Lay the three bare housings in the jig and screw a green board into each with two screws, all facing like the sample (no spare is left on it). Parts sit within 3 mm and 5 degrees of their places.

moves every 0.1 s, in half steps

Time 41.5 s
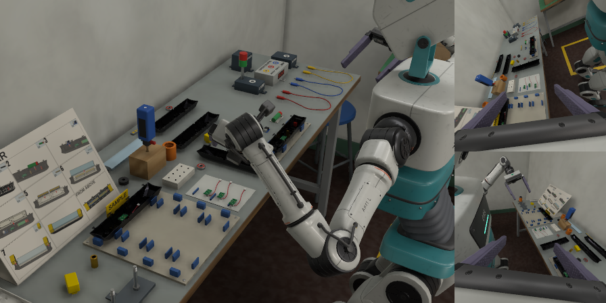C532 R600667634432556452443500582128e702672694 L512684545502566575588534467128e557691464

hold
hold
Re493510505
Re482516508
Re478518510
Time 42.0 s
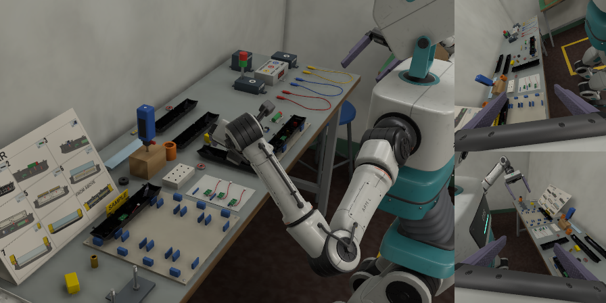C532 R600667635432556452443500582128e700674695 L512685545502566575588534467128e557691464

Re473522511
Re469528512
Re463530513
R491504512502504498460e474514509
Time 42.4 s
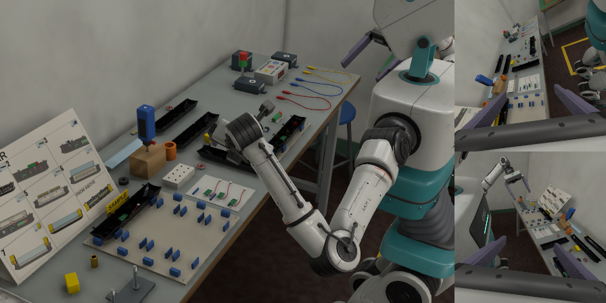C532 R600667635432556452443500582128e693679698 L512684545502566575588534467128e557691464

R478508536504510493460e501484504
R462516553506516491460e497474505
R444528560506522489500e468486514
R431538557506524489500e439504520
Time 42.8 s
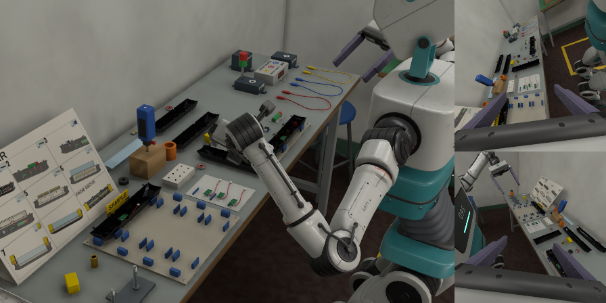C532 R592670645431562462452501588111e689677699 L513684545502566575588534467128e557691464

R418546550506528489460
R410552538506530491476
R406554527504530493500
R406556517503530495500
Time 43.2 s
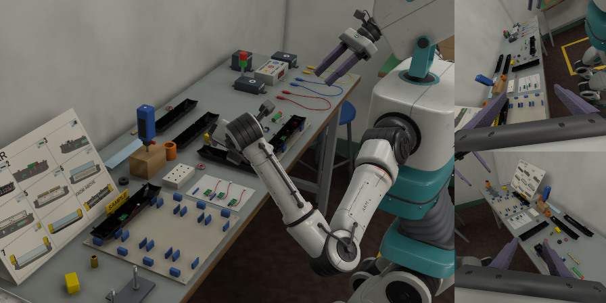C532 R573681654430568478471501596066e670680703 L512685545502566575588534467128e557691464

R407558507503530496500
R406558499500530498500
R407558495500530498500
R410560489500530500500
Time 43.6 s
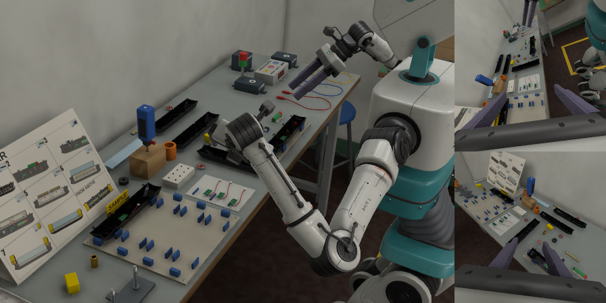C532 R553694654429571495493500600066e648686701 L512684545502566575588534467128e557691464

R413562484500530500500
R416564480500528500500
R417566476500528502500
R419568475500528502500
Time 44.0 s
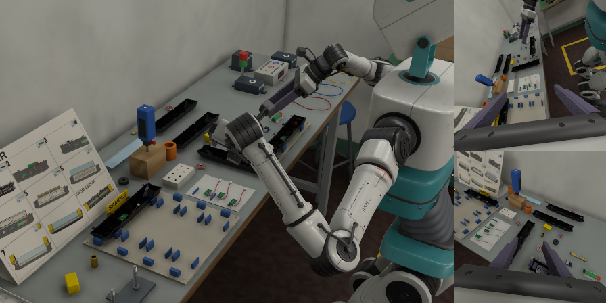C532 R534708651430571510514500599066e629692692 L512684545502566575588534467128e557691464

R424572474500528502500
R428576473500528502500
R436582472500528502500e444528437
R448584477500526502500e451508451
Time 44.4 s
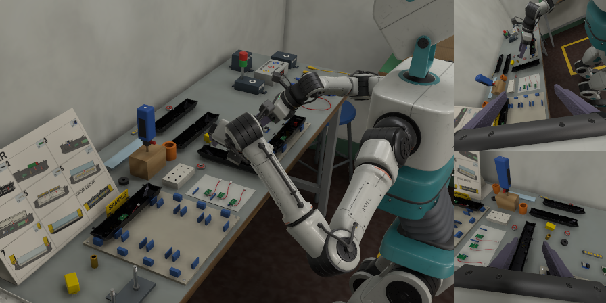C532 R518725645434571525535499594066e614698679 L512684545502566575588534467128e557691464

R466574485498522502500e463490470
R484558490498516500500e475484482
R493532494498508500500e487486493
Re495486503
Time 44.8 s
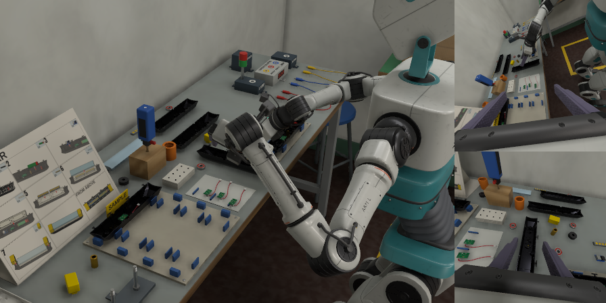C532 R513737643437570533546499589066e608696674 L512684545502566575588534467128e557691464

R500502498
Re497484505
hold
hold
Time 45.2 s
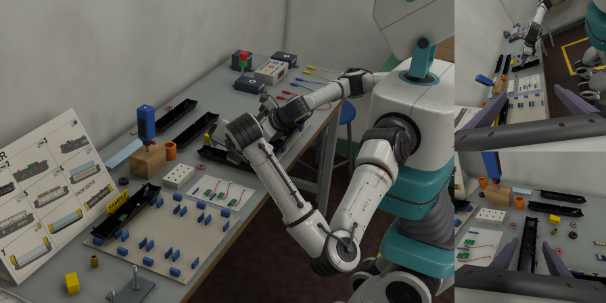C532 R513737643437571533546500589066e607693675 L512684545502566575588534467128e557691464

hold
R489518504
R480536506
R485544503e497506493
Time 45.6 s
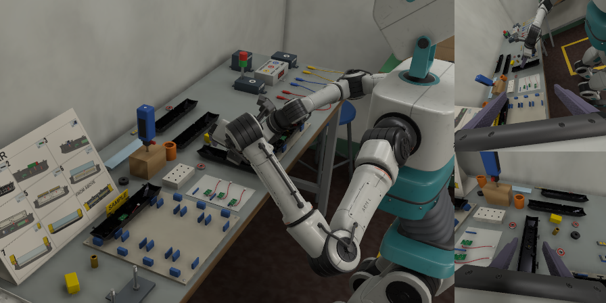C532 R511741644437571533546500589066e607694674 L512684545502566575588534467128e557691464

R494540501e498496500
R498536500
R500532500
R500520500498500500500
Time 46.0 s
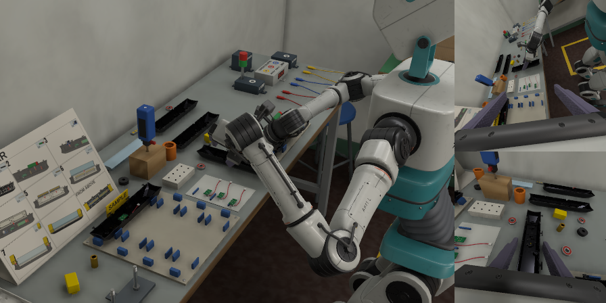C532 R510749644437571533546500589066e607695673 L512684545502566575588534467128e557691464

hold
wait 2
R500500500500500500495
hold
R500500500500500500495
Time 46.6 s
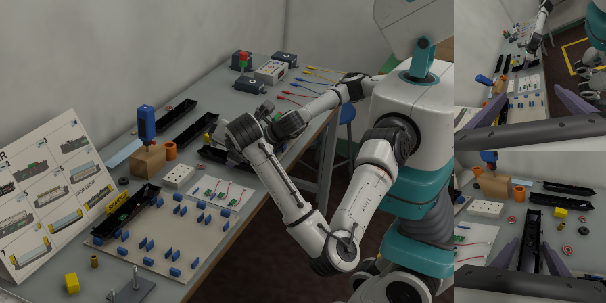C532 R510750644437571532546500589061e607696673 L512684545502566575588534467128e557691464

hold
R500500500500500500495
hold
R500500500500500500495
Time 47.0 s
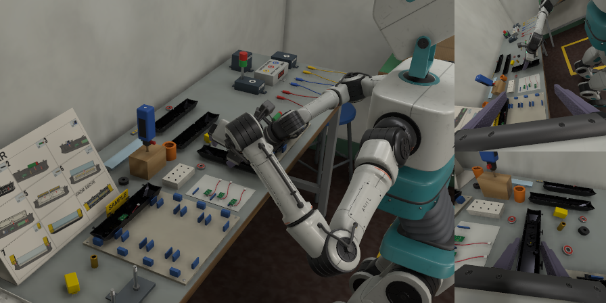C532 R510750644437571532546500589051e607696673 L512684545502566575588534467128e557691464

hold
R500500500500500500495
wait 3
R500500500500500500495
hold
hold
R500480500
R502460500500498500500
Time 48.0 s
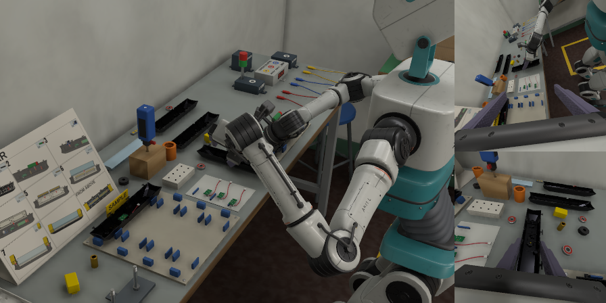C532 R510750644437571532546500589049e607695673 L512684545502566575588534467128e557691464

R505448505500490500500
R510446512500482500500
R514442519500476500500e534460552
R520436523500472500500e543454558
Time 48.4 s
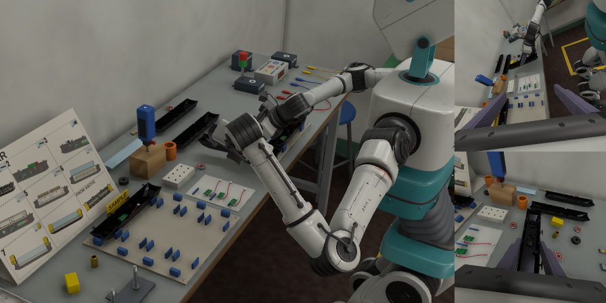C532 R512737646434571524535500594049e612688681 L512684545502566575588534467128e557691464

R521438525500470500500
R522448523500470500500
R515466517500476500500
R510486510500482498500
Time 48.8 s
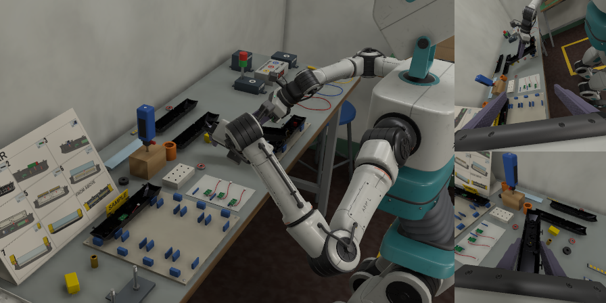C532 R517726651430571510514500599049e622681692 L513684545502566575588534467128e557691464

R505496505
R500498502500498500500
hold
R500500500
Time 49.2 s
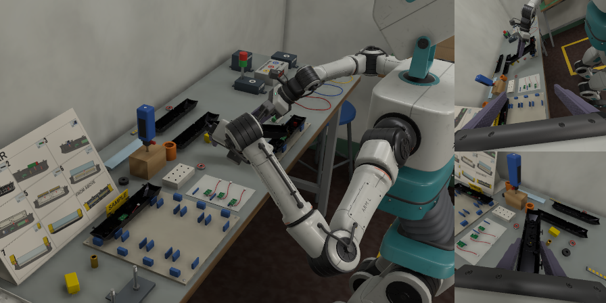C532 R517725652430571507510500600049e624680693 L512684545502566575588534467128e557691464

hold
B502500506
B506500516
B511500527
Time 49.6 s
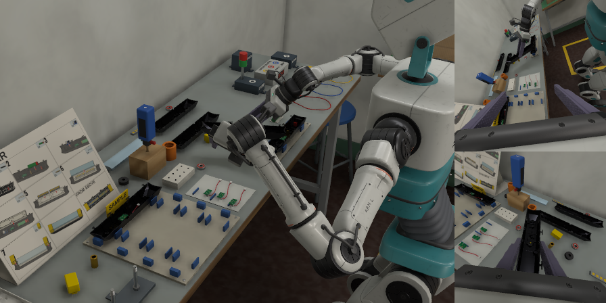C532 R513725649430571505507500600049e620680693 L512684542499566575589534470128e558691463

R498500498 B515501537
R498500498 L500500498 B519501547
B522501556
R498500500500498500500 B524501563
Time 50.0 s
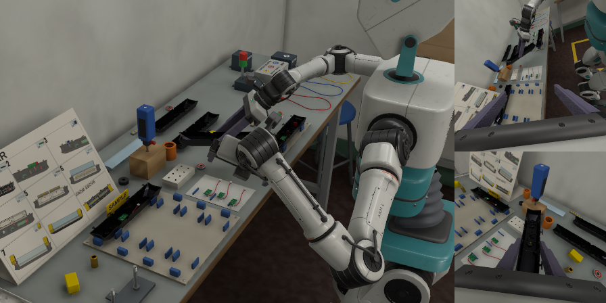C532 R495725633430571494491500600049e596680693 L511684527488566574593534484128e567691457

B527502569
L500502498 B529502573
R498500498 B530502576
B530502577
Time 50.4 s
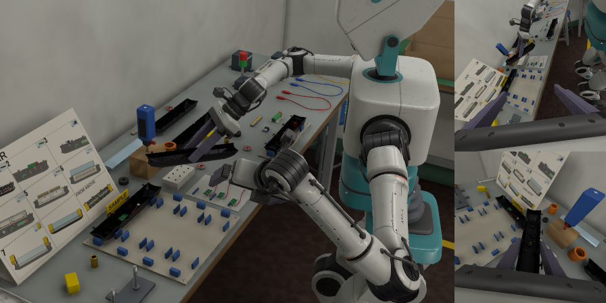C532 R473725605433571478468500595049e559680687 L512685505472566569594534505128e583691450

B530502577
B529502575
B527502571
B525502565
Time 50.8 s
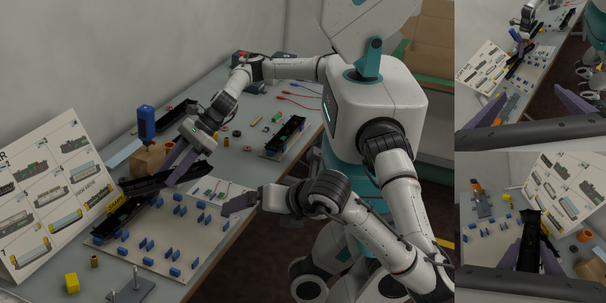C532 R459725573440571463448500585049e523680672 L519685484457566561590534526128e601691447

B523501559
B520501551
R502500502 B516501542
L500498502 B512501531
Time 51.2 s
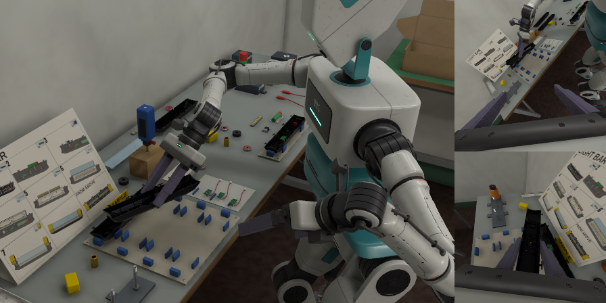C532 R454725551446571455436500577049e501680657 L526685472448566554585534539128e614691447

R500498502 B508500521
B504500510
R499498504498502500500 L498500502
hold
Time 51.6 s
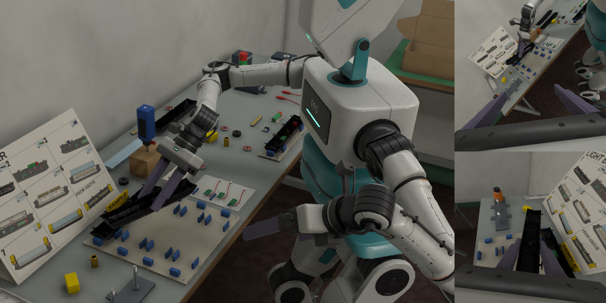C532 R453725547447571453434501576049e496680653 L527685470447566553584534542128e616691447

R502500500500500500500 L500500500
hold
R500500500
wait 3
R500512508500490500500
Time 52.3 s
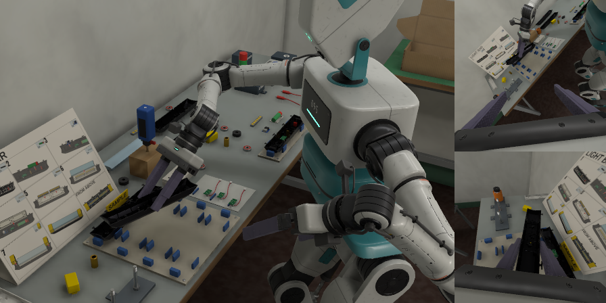C532 R453725547448571453433500575049e496681653 L527684470447566553584534542128e616691447

R498524518500480500500
R497534526500474500500
R498540528500470500500
R501542527500468500500
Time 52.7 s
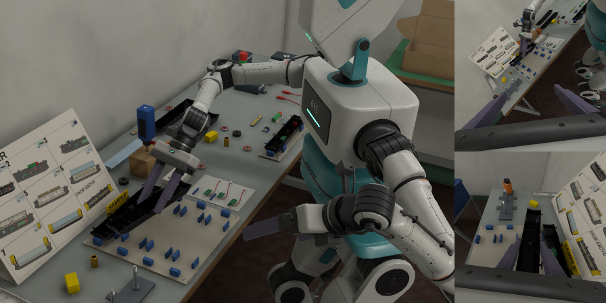C532 R452733553458571443419500559049e499682662 L527684470447566553584534542128e616691447

R499540524500470500500
R498534518500476500500
R500526510500482500500
R501512506
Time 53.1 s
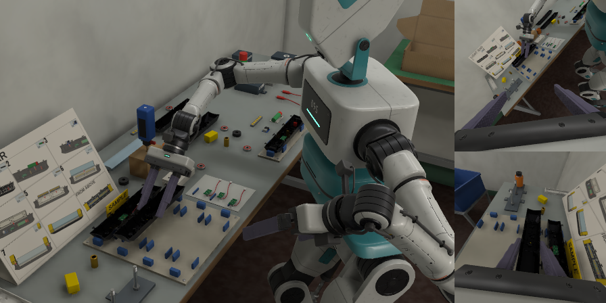C532 R452740556468571437411500545049e502683667 L527684470447566553584534542128e616691447

R500504502
hold
R500500498500498500500
hold
